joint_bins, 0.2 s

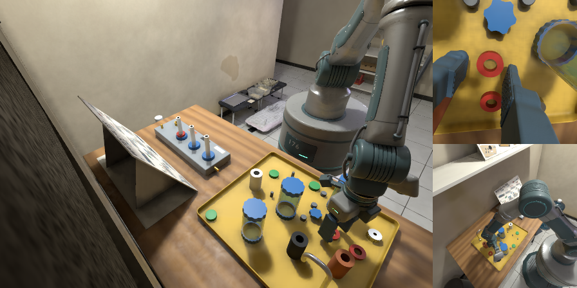R joints -34 36 110 7 38 -46, 436 296 37, -9 2 -100, -96 26 9, 45. Torso joints 142. Base. Camera 857 328 569, -47 -61 -64, -77 63 -4

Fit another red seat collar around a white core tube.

128 129 128 128 127 128 119 128 128 128 128
